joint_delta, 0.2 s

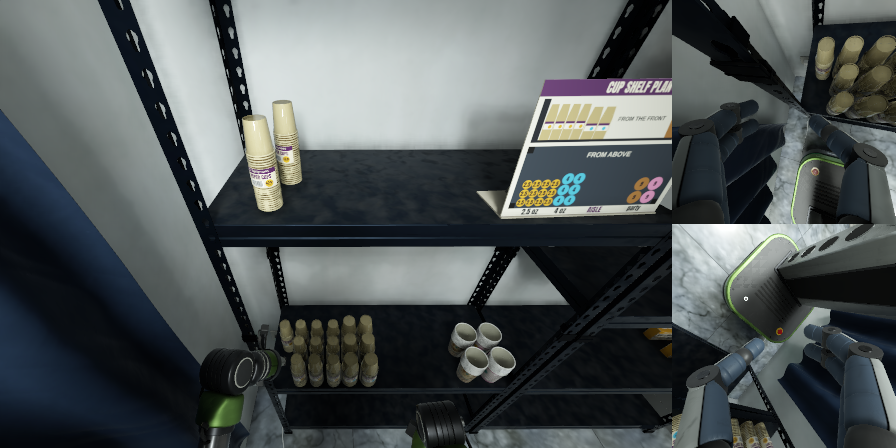R joints -5 -30 125 -6 -89 -141, 224 -176 742, -44 29 -85, -69 50 52, 44, tips 0 -31 145, 12 30 147, -12 30 146. L joints -4 -17 136 18 -91 90, 440 211 879, 47 33 -82, 11 -94 -32, 56, tips 0 37 145, 12 -36 147, -12 -36 146. Torso joints 579. Base. Head 0 38. Camera 118 1 1597, 79 0 -62, 0 -100 0

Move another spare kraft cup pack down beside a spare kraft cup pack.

R503501499501501498501t500501500i500499500m500500500 L496500501497500503501t500500500i500500500m500500500 B497489500
